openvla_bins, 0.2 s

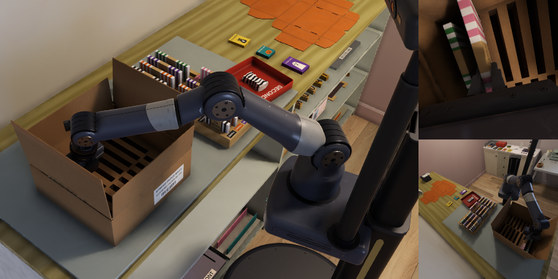R -359 102 1333, -26 57 78, 59 -54 60, 14. Base. Camera 1121, 6 -71 -70

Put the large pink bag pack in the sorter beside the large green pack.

134 106 113 128 128 128 24 128 128 128
